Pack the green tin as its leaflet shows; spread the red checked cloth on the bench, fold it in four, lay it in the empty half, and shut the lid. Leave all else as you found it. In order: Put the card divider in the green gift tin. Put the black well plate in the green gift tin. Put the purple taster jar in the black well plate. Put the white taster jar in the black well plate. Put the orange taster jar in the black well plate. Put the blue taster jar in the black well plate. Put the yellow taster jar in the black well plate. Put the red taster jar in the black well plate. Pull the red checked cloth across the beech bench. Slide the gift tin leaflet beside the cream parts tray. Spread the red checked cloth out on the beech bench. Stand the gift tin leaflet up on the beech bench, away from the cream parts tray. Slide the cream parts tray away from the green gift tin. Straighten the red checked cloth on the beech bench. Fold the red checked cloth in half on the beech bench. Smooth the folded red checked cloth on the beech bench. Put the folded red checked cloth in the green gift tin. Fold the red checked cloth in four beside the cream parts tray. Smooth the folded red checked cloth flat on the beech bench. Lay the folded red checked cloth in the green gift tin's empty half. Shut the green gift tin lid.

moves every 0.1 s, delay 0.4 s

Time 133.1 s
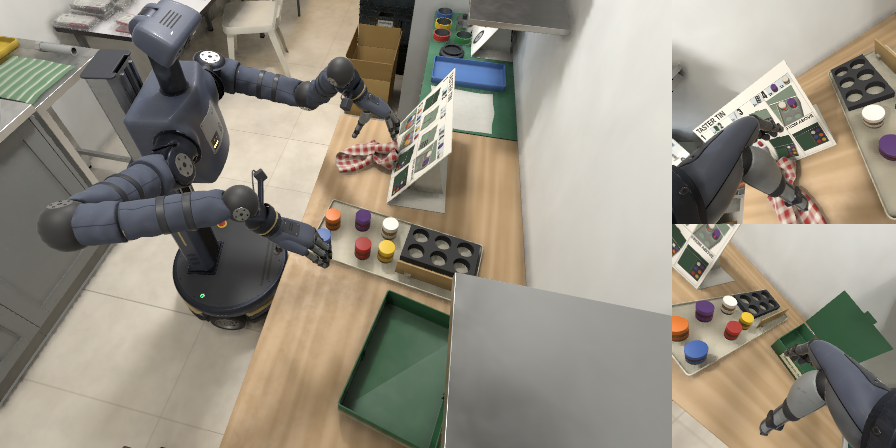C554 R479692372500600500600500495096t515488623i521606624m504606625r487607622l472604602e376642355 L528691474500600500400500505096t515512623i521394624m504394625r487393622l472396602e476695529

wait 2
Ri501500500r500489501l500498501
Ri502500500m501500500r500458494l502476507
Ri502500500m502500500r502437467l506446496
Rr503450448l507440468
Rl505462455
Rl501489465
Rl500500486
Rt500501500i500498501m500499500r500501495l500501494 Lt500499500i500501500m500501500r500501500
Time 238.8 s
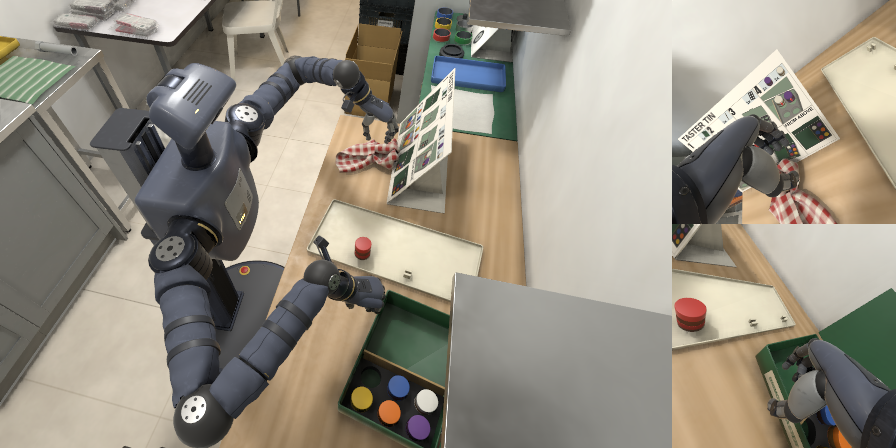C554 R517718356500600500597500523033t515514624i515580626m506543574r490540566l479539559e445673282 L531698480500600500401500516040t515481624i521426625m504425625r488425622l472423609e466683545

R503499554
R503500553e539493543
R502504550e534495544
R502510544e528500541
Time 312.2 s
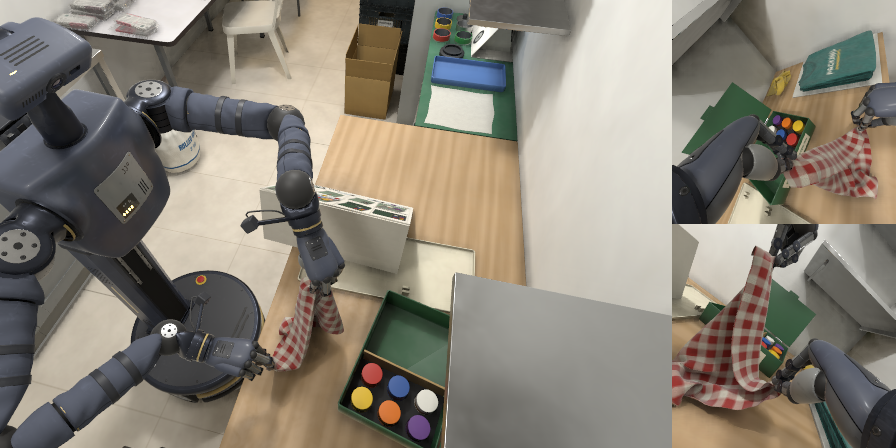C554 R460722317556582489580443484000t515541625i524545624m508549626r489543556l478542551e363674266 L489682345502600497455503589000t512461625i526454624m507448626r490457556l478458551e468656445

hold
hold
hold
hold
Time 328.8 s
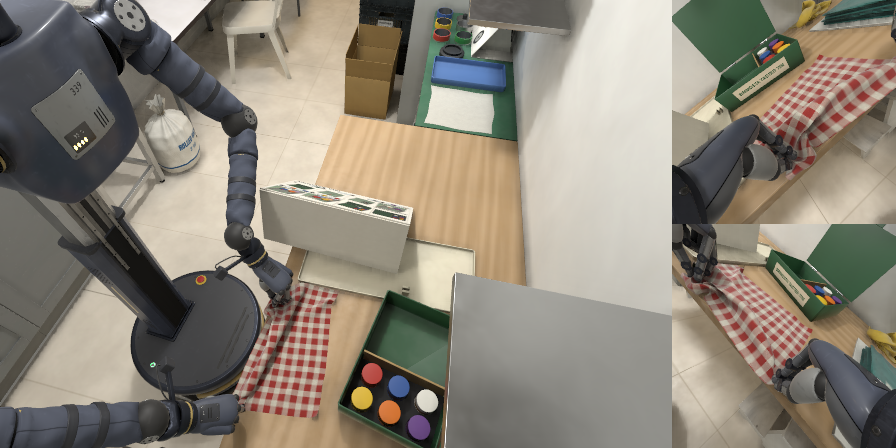C554 R438744298501599515599497515000t516543624i525548625m506549626r489543556l478542551e364636272 L458744365497599486412504547000t512461625i526454624m507448626r490457556l478458551e435666459

R489501502503500501500 L481501507496500502500
R489501502504500501500 L482501507497500502500
R489501502504499501500 L481501507497500502500
R489501502504499500500 L482501507497501502500e493502511
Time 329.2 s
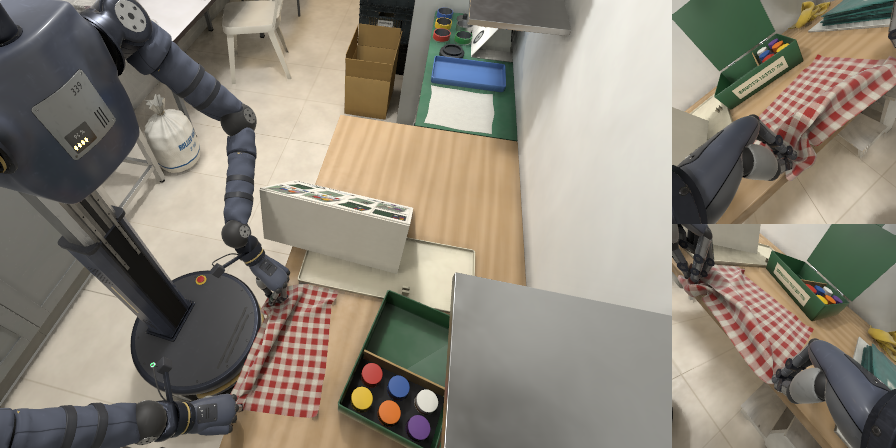C554 R436744298501599517599496515000t516543624i525548625m506549626r489543556l478542551e364636271 L455744367496599484412504547000t512461625i526454624m507448626r490457556l478458551e433666461

R489502502504500500500 L481502507497501502500e494501511
R490501502503500501500 L483501506497500501500e493502510
R493500502502500501500 L485501506497500501500
R496500501 L492500503
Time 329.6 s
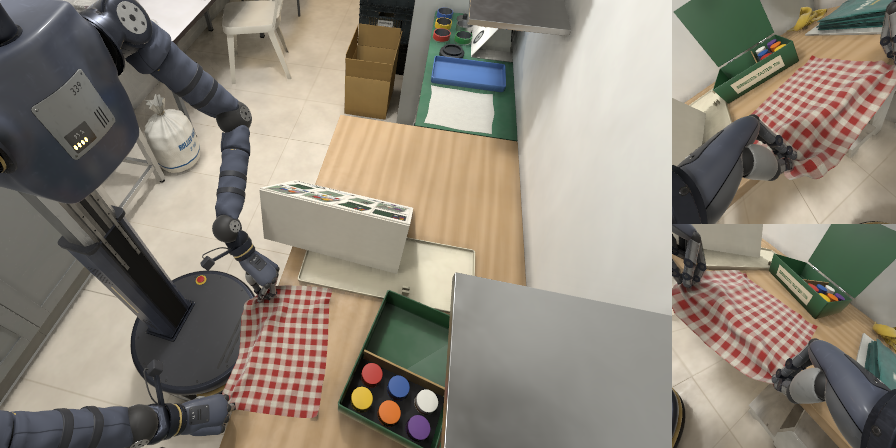C554 R431744299500598522599497515000t516543624i525547625m506549626r489543556l478542551e367632270 L447744370493598479412504547000t512461625i526454624m507448626r490457556l478458551e429668466

L497500501
hold
hold
hold
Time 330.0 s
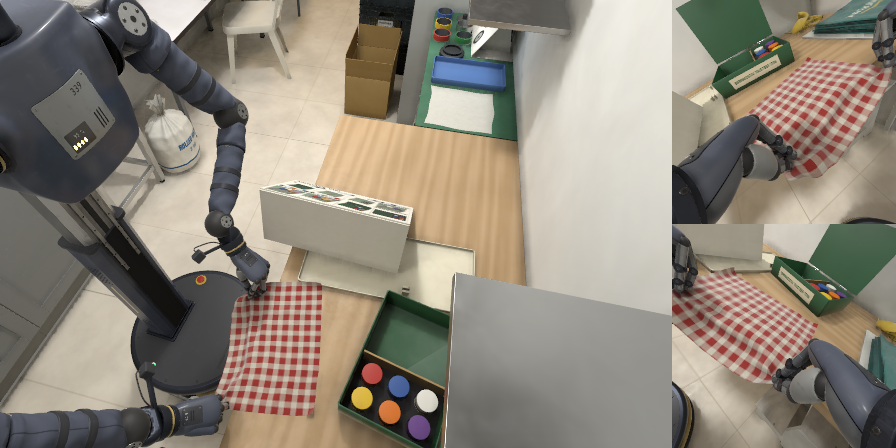C554 R427744300500597526599497515000t516543624i525547625m506549626r489543556l478542551e367631270 L440745372491597475412504548000t512461625i526454624m507448626r490457556l478458551e426669471

hold
hold
hold
hold
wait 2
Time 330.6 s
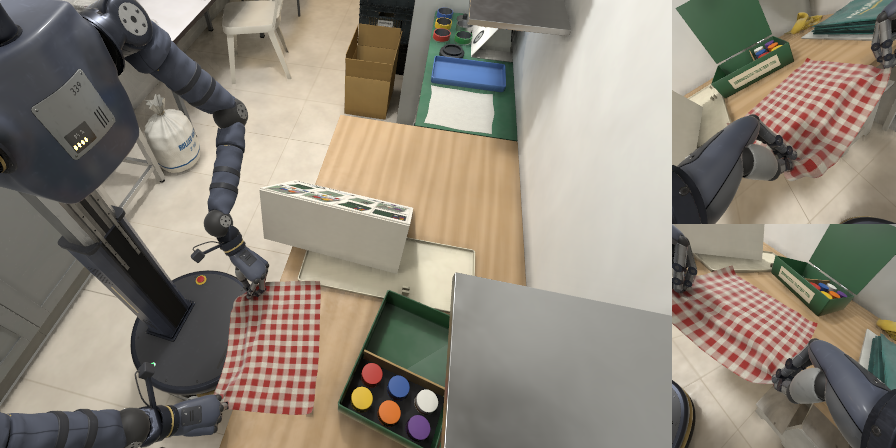C554 R427745300499597526599497515000t516543624i525547625m506549626r489543556l478542551e367631270 L440745372491597475412504548000t512461625i526454624m507448626r490457556l478458551e426669471

Re495503500
Re492505501
Re491505501
R501500501499501500500 L504500498502499500500
R502500501498502499500 L508500497503497499500
R504499504496503499500 L513498495504496498500
R504499502494505499500 L514499494505495497500
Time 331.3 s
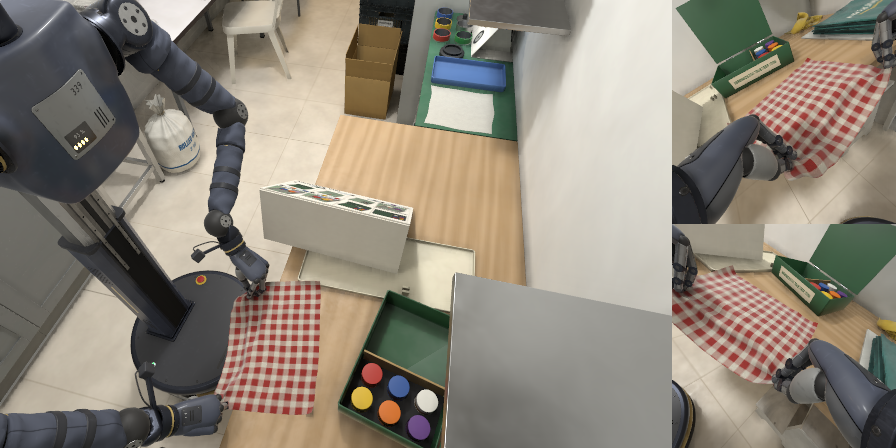C554 R427745300499597526599497515000t516543624i525547625m506549626r489543556l478542551e365632270 L440744372491597475412504548000t512461625i526454624m507448626r490457556l478458551e426669471

R504498502493505499500 L515498494506495497500
R503497499493505499500 L515498494506495497500
R504497497494505499500 L515498494505496497500
R504499497495505500500 L512499495504496498500e505499487
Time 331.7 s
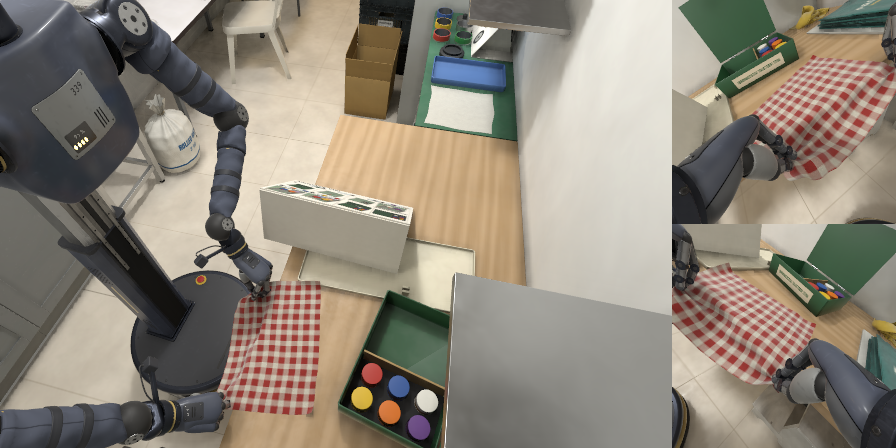C554 R429745301501598522599497511000t516543624i525548625m506549626r489543556l478542551e359635271 L444744371494598480410504544000t512461625i526454624m507448626r490457556l478458551e426670468

L507500497
hold
L500500500501500500500
hold
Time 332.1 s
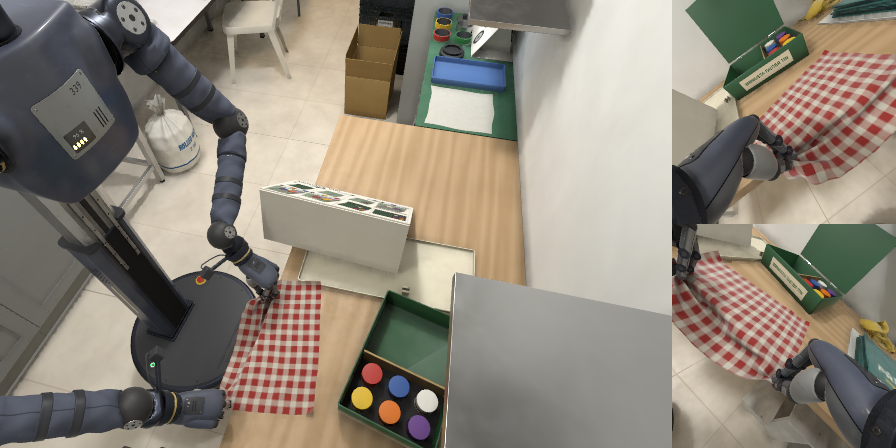C554 R430744300503599513600497504000t516543624i525548625m506549626r489543556l478542551e346645276 L450744368499599487408504538000t512461625i526454624m507448626r490457556l478458551e427670461

hold
hold
hold
hold
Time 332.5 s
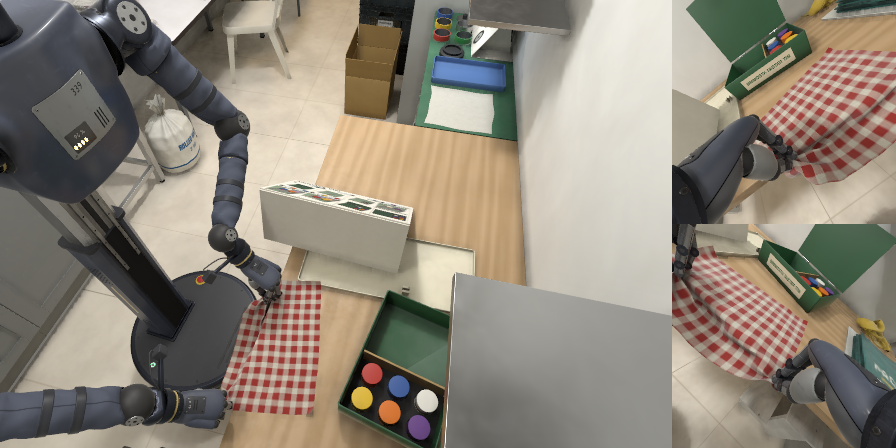C554 R430744300503599511600497503000t516543624i525548625m506549626r489543556l478542551e344647278 L452744368500599489407504536000t512461625i526454624m507448626r490457556l478458551e429670459

L500500500
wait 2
Rt502525488i495489495m499488492
Rt500504497i500505501m500506498r500499502l501499502
Rt499476502i502528503m501527501r500498506l501498506
Rt500463502i501540501m501537500r500498509
Rt500462501i500536499m501531500
Rt500477498i498519497m500519498r500499504l500500502
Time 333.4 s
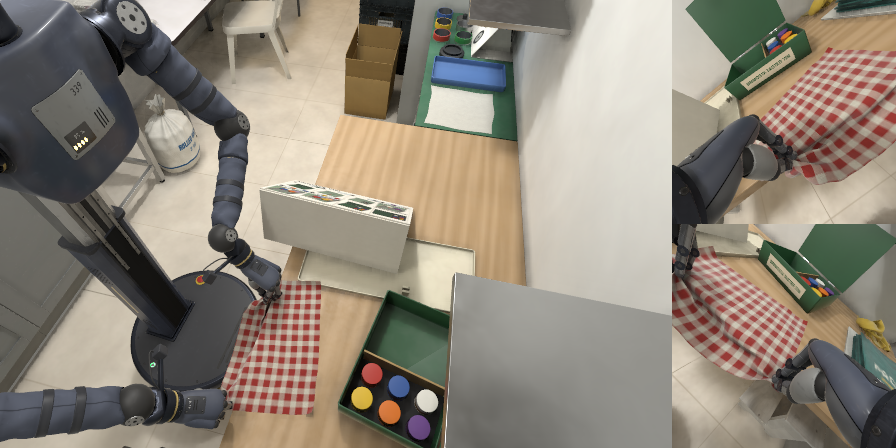C554 R430744300503599511600497503000t516543624i524548625m506549626r489543556l478542551e344647278 L452744368500599489407504536000t512461625i526454624m507448626r490457556l478458551e429670459

Rl500500502
hold
hold
Rl500500501
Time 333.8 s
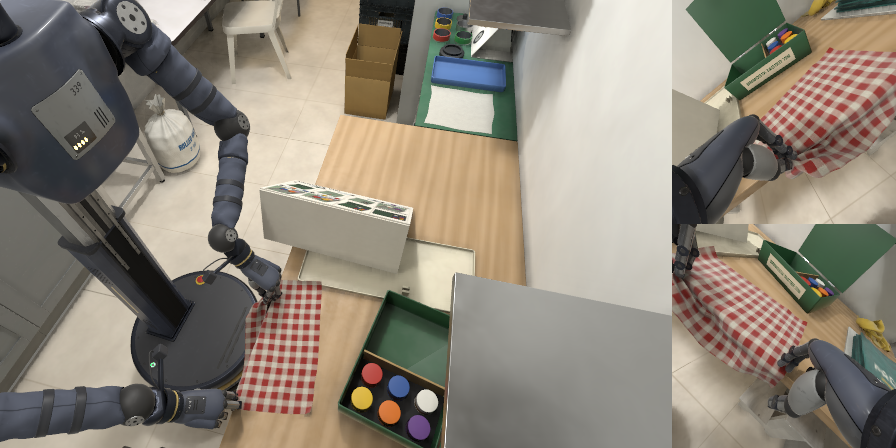C554 R430744300503599511600497503058t515512626i525586627m506584626r490541564l479539557e344647278 L452744368500599489407504536000t512461625i526454624m507448626r490457556l478458551e429670459

hold
hold
R500497499
R498490497499498499500
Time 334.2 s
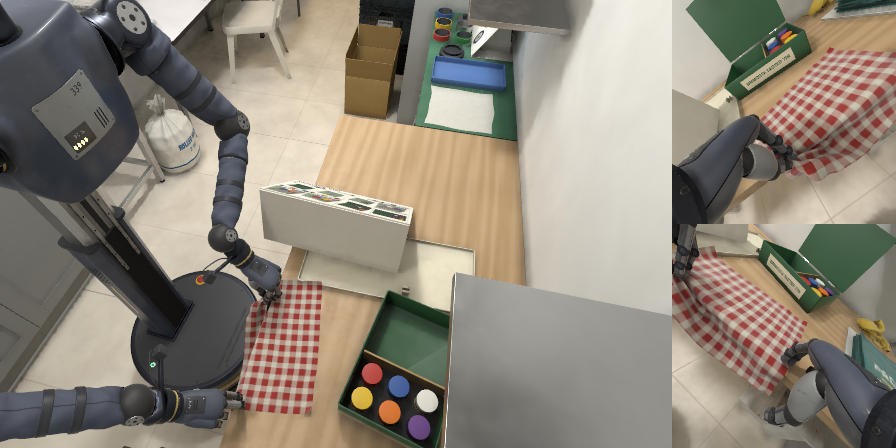C554 R430744300503599511600497503075t515502624i524592625m506592625r490540566l478539559e344647278 L452744368500599489407504536000t512461625i526454624m507448626r490457556l478458551e429670459

R497485496499494499500
R496486499499488500500
R496490500499485500500
R496494501498485500500
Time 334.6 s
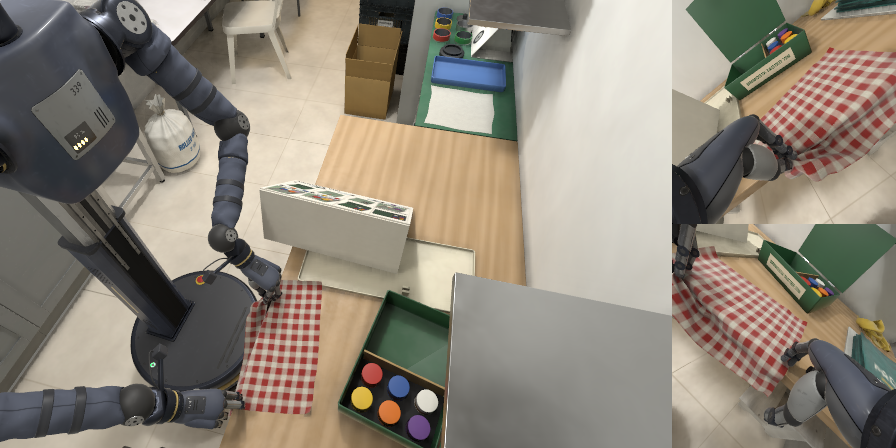C554 R430744300503599511600497503075t515502624i524592625m506592625r490540566l478539559e344647278 L452744368500599489407504536000t512461625i526454624m507448626r490457556l478458551e429670459

R496496502498487500500
R496497503499488500500
R496497502499488500500
R496498501499488500500
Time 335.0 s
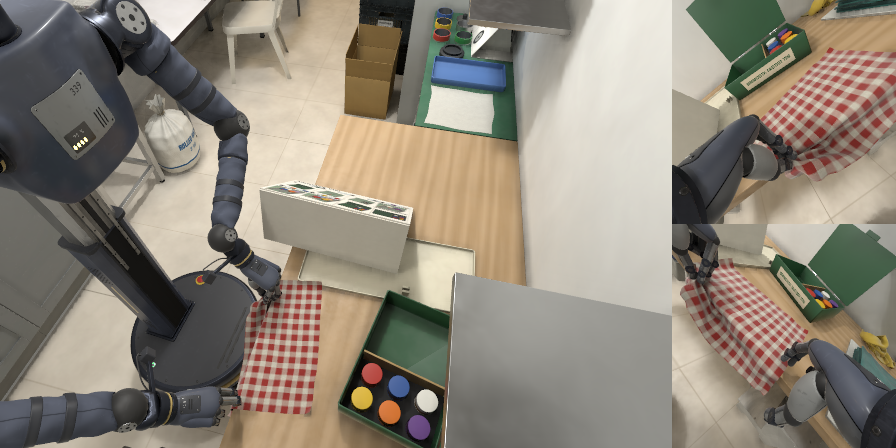C554 R429738299502600510598496518075t515502624i524592625m506592625r490540566l478539559e348637272 L452744368500599489407504536000t512461625i526454624m507448626r490457556l478458551e429670459

R496499503499488501500e531481498
R495499504498486501500e528483500
R493499504498483501500e530484502
R494497503498481500500e527485503
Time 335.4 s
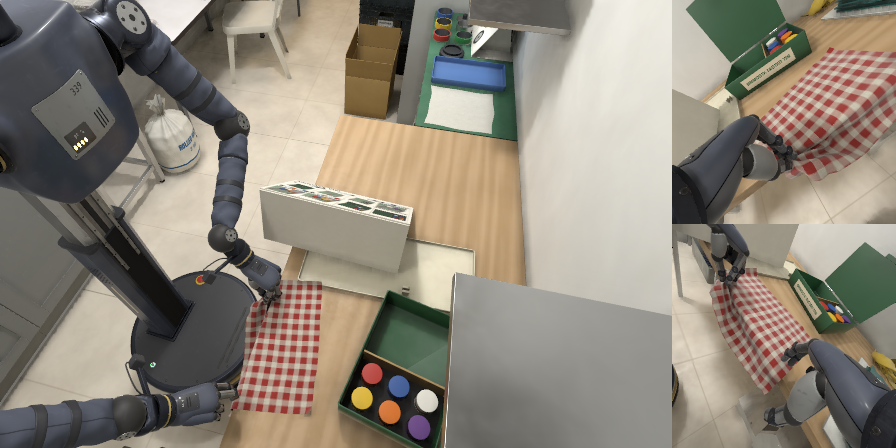C554 R427737300501600507593496536075t515502624i524592625m506592625r490540566l478539559e360627267 L452744368500599489407504536000t512461625i526454624m507448626r490457556l478458551e429670459

R494498504498481500500e521487503
R494498505498481500500e519492504
R494498505498481500500e517493504
R495498504498482500500e511496503
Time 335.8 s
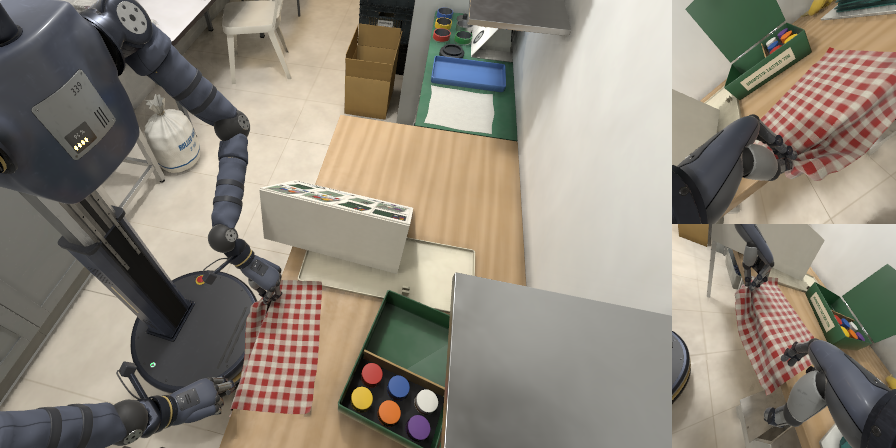C554 R425736301500600505584497555075t515502624i524592625m506592625r490540566l478539559e373619267 L452744368500599489407504536000t512461625i526454624m507448626r490457556l478458551e429670459

R495499504498483501500e507496502 L500500500
R496499503498486500500e507498502
R497499502498490500500e504498501
R498499501499494500500
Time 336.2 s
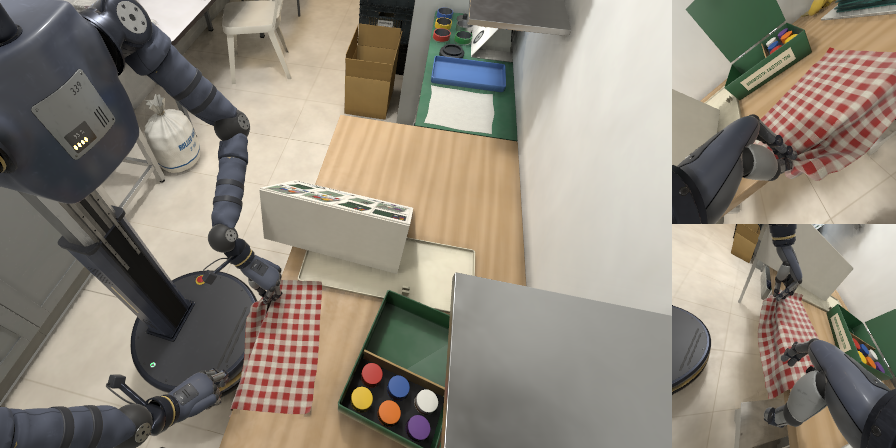C554 R423735303500600502565499576075t515502624i524592625m506592625r490540566l478539559e381615268 L452744368500599489407504536000t512461625i526454624m507448626r490457556l478458551e429670459

R500499501500498500500
hold
hold
hold
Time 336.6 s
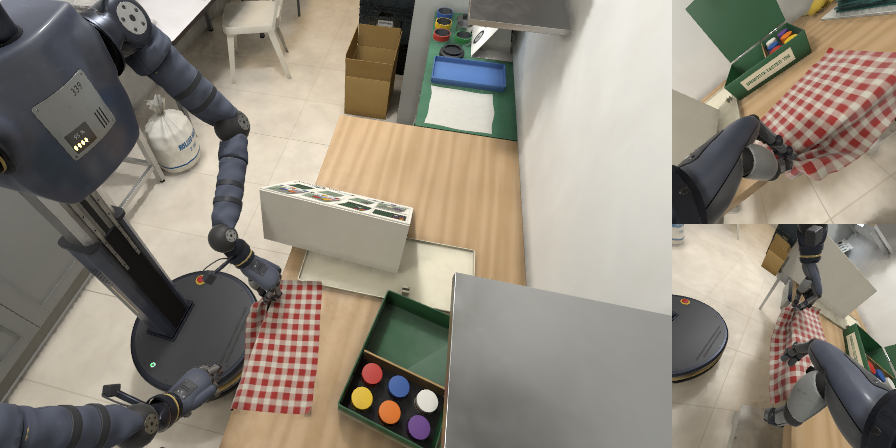C554 R421734304499600499548501588075t515502624i524592625m506592625r490540566l478539559e383614269 L452744368500599489407504536000t512461625i526454624m507448626r490457556l478458551e429670459

L499500499 B500500501
R501500500 L498500499 B501500503
R502500501 L497500499 B502500505
R503500502500499500500 L497500499500501500500 B503500507
R504500503 L496500498 B504500509
R504500503500499500500 L494500497500502500500 B505500511
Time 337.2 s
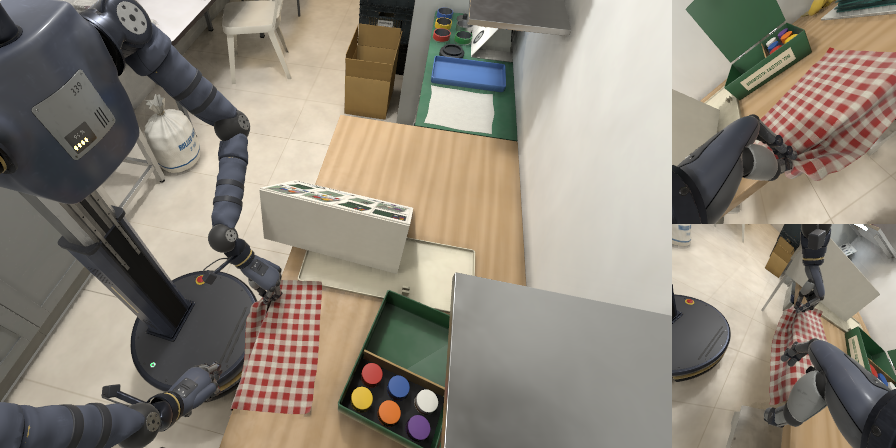C554 R421734304499600499546501589075t515502624i524592625m506592625r490540566l478539559e383614269 L452744368500599489407504536000t512461625i526454624m507448626r490457556l478458551e429670459

R504500503500499500500 L493500496 B505500513
R503500502500499500500 L492500495500502500500 B506500515
R502500502500499500500 L490500494500502500500 B506500517
R502500502 L490500493500503500500 B507500518
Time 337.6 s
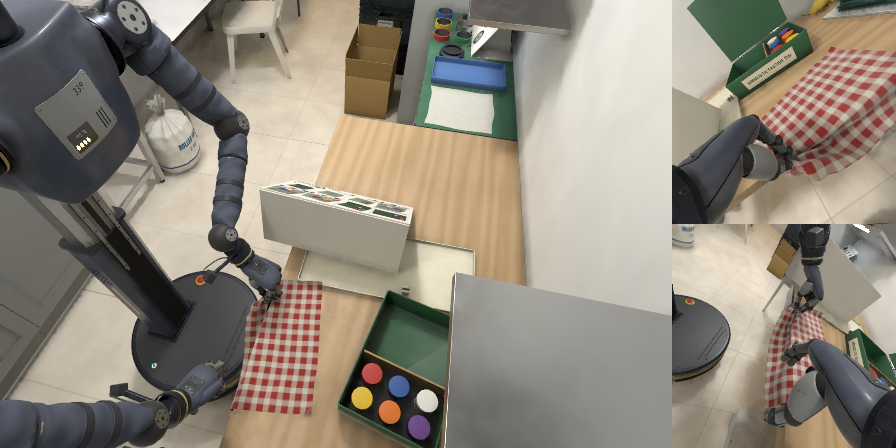C554 R425734305499600499544501590075t515502624i524592625m506592625r490540566l478539559e388614270 L452744369500599489407504535000t512461625i526454624m507448626r490457556l478458551e428670460

R502499502500499500500 L489500491500503500500 B508500519
R502499502 L488500490500504500500 B508500520
R502500502 L487500489500504500500 B508500521
R502500502 L487500489500504500500 B509500522
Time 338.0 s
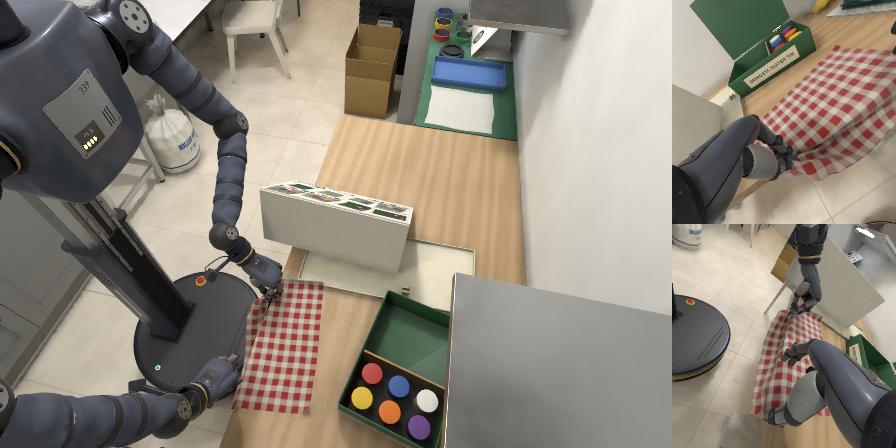C554 R433734309499600499538501592075t515502624i524592625m506592625r490540566l478539559e398614272 L452744370500599489406504534000t512461625i526454624m507448626r490457556l478458551e427671461

R502500502500499500500 L486500488500504500500e499500492 B510500523
L486500488500504500500e500500492 B510500524
R501500501 L486500488500504500500 B510500525
R501500501 L485500487500505500500 B510500525
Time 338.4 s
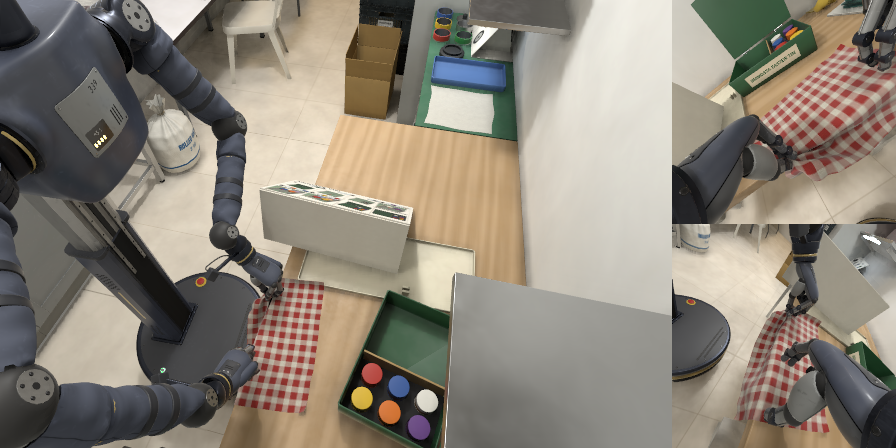C554 R442734314499600499532501595075t515502624i524592625m506592625r490540566l478539559e409614274 L453744370500599489406504534000t512461625i526454624m507448626r490457556l478458551e426672462

L484500486500505500500 B510500525
L484499486499505500500 B510500524
L484499486499505500500 B510500524
L485500486500505500500 B510500524
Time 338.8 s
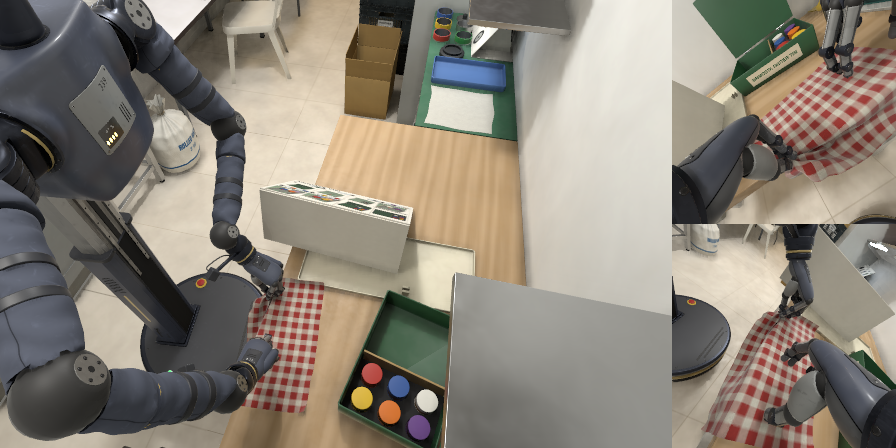C554 R453734320500600499524501597075t515502624i524592625m506592625r490540566l478539559e423614278 L453744371500599489406504533000t512461625i526454624m507448626r490457556l478458551e425673462

L486500486500505500500 B509500524
R499500500 L486500486500504500500e500500491 B509500523
R498500499 L486500487500504500500 B509500521
L487500487500504500500 B508500520
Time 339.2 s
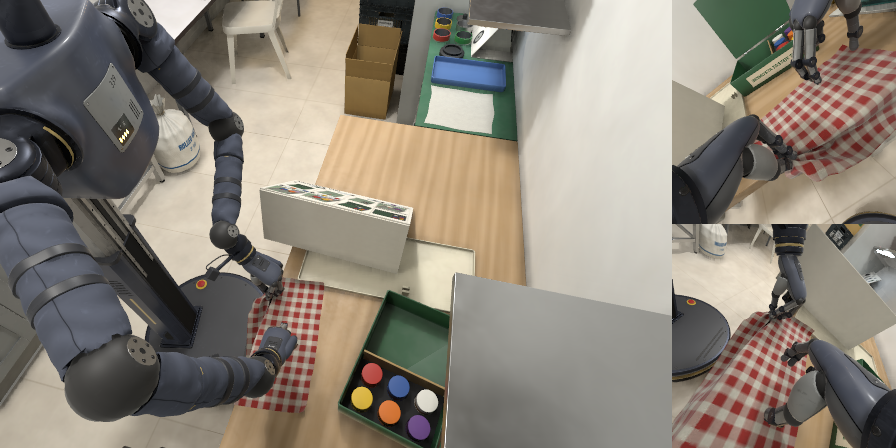C554 R463734326500600499517501598075t515502624i524592625m506592625r490540566l478539559e437614282 L453744371500599488406504533000t512461625i526454624m507448626r490457556l478458551e423674462

R499500498500501500500 L487500488500504500500 B508500519
R499499498 L488500489500504500500 B507500518
R498499498 L489499489500504500500 B507500517
L490499490500504500500 B506500515
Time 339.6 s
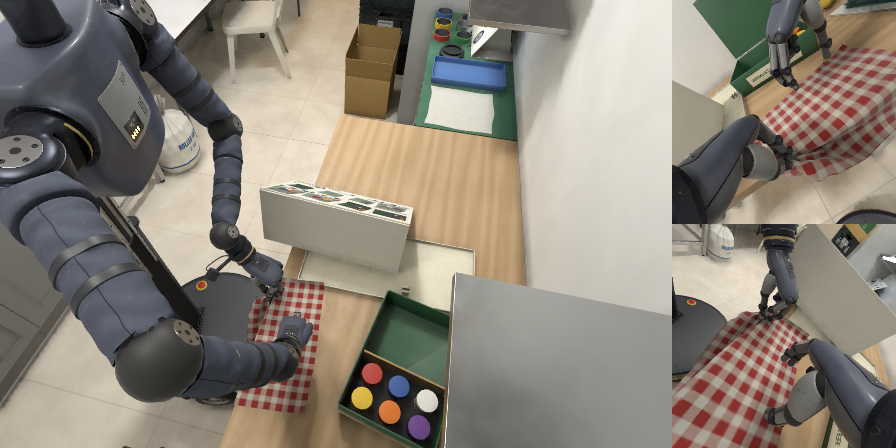C554 R472734333500600499510501599075t515502624i524592625m506592625r490540566l478539559e448614287 L453744370501599489406504533000t512461625i526454624m507448626r490457556l478458551e422674462

R498500498500501500500 L491500491500504500500 B505500513
R498500497 L492500492500503500500 B504500511
R498500496 L492500492500502500500 B504500509
R498500497500501500500 L494500493500502500500 B504500507
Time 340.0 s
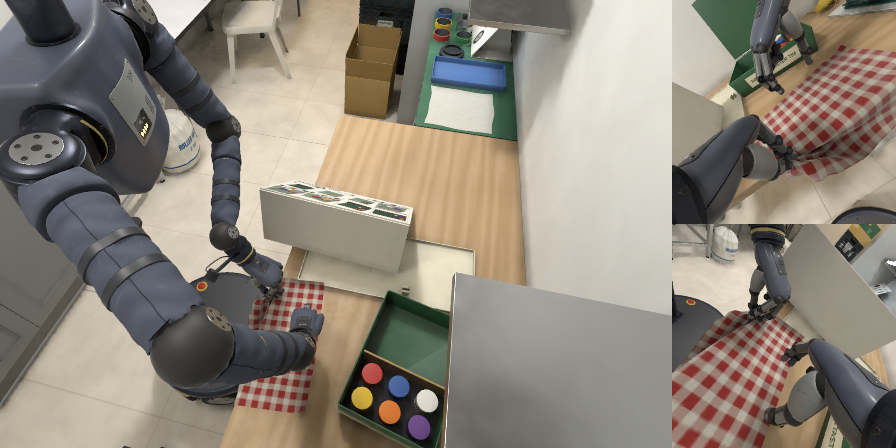C554 R478734338500600499506501600075t515502624i524592625m506592625r490540566l478539559e457614291 L453744370500599489406504534000t512461625i526454624m507448626r490457556l478458551e421675461

R498500497 L496500495500502500500 B503500505
R498500497 L497500496500502500500 B501500504
R498500497500501500500 L497500497
R497499497 L498499498500501500500
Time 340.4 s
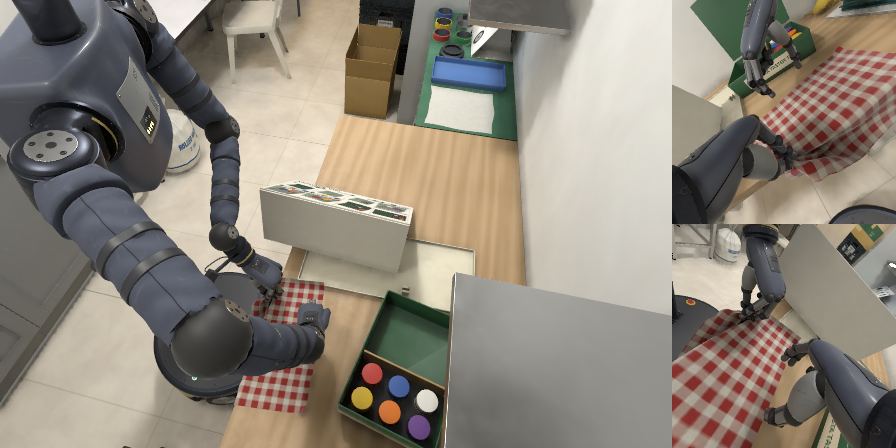C554 R482734341500600499503501600075t515502624i524592625m506592625r490540566l478539559e462614293 L452744369500599489406504535000t512461625i526454624m507448626r490457556l478458551e420675461

R497499497500501500500 L498499498
hold
R500501499
hold
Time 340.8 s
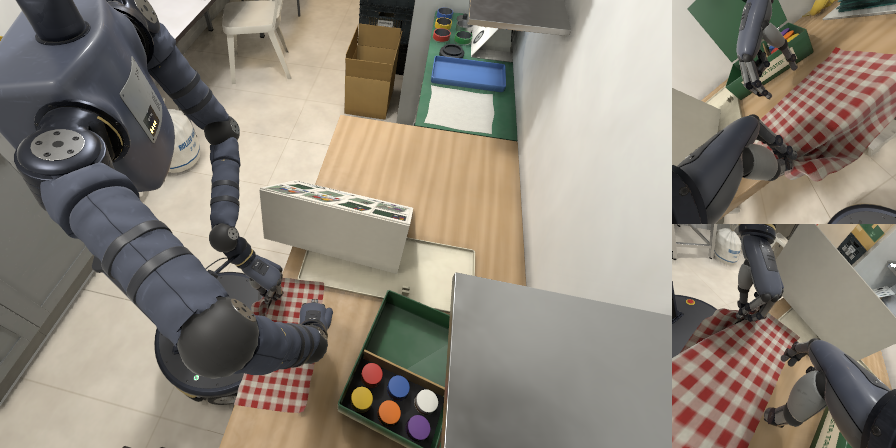C554 R483734341500600499504501600075t515502624i524592625m506592625r490540566l478539559e463614293 L452744368500599489407504536000t512461625i526454624m507448626r490457556l478458551e420675460

L500500500
R499499500
hold
R500500501
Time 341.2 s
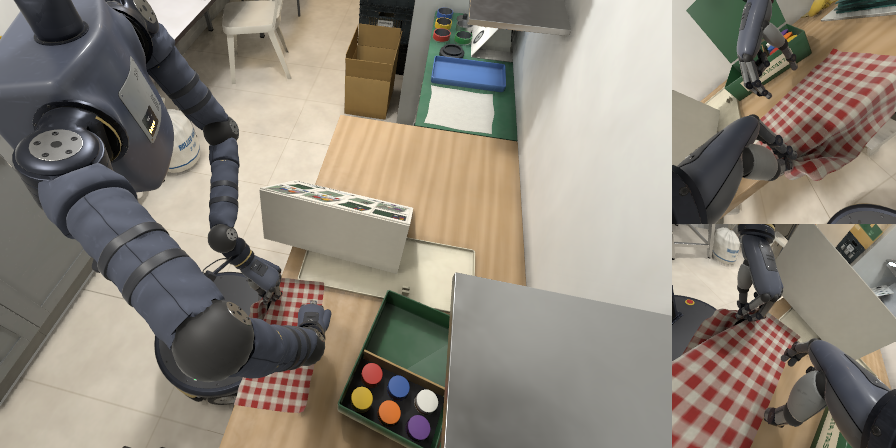C554 R482734340500600499505501600075t515502624i524592625m506592625r490540566l478539559e462614292 L452744367500599489407504536000t512461625i526454624m507448626r490457556l478458551e420675460

R500501501
R499508503500502500500
R498516506500504500500e493519499
R497521508500505500500e491524499
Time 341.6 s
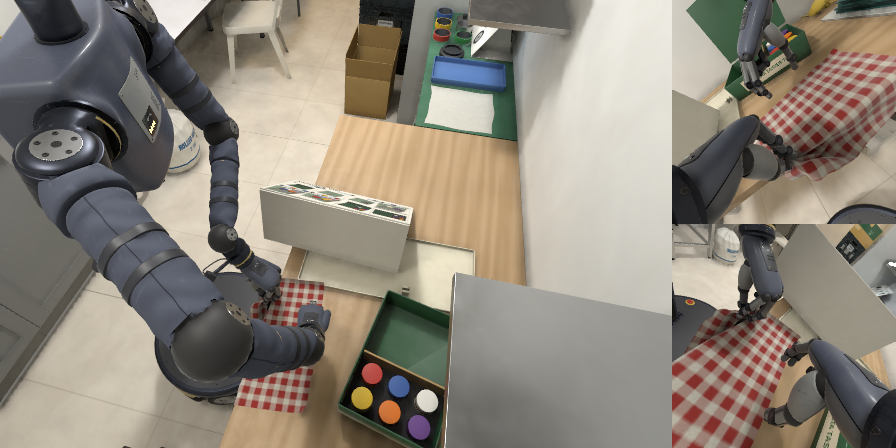C554 R481734340500600499505501600075t515502624i524592625m506592625r490540566l478539559e462614292 L452744367500599489407504536000t512461625i526454624m507448626r490457556l478458551e420675460

R497521506500505499500e491524500
R498518504500503499500e494519502
R500514502e496514503
hold
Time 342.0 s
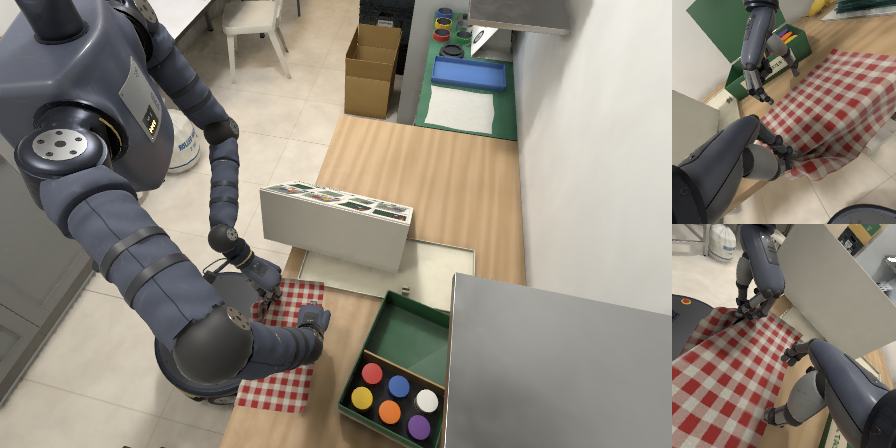C554 R481739341499600499508501600075t515502624i524592625m506592625r490540566l478539559e461618292 L452744367500599489407504536000t512461625i526454624m507448626r490457556l478458551e420675460

R500502501
hold
hold
R502502498501501500500m500502501
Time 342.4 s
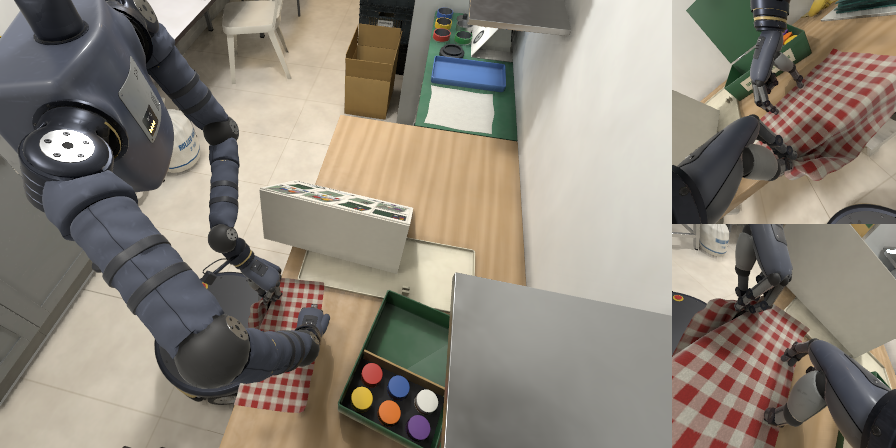C554 R481746343500600499512501599074t515502624i524592625m506591624r490540566l478539559e458626293 L452744367500599489407504536000t512461625i526454624m507448626r490457556l478458551e420675460

R505502496501502499500
R510501495500503497500m500502501
R514501494499503497500
R517501493499504497500m499501501 L502500500
